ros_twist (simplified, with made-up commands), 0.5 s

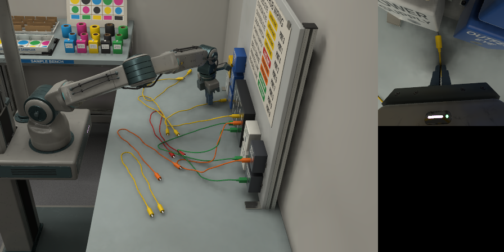R 675 222 20, 13 5 -99, 38 -92 0, 3. Base. Camera 495 -1257 968, 5 81 -59, 100 -3 4

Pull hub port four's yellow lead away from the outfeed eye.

twist: {linear: {x: -0.110, y: 0.003, z: 0.010}, angular: {x: 0.00, y: 0.00, z: 0.00}}
gripper: {position: 0.000}
cmd_vel: {linear: {x: 0.000, y: 0.000}, angular: {z: 0.000}}
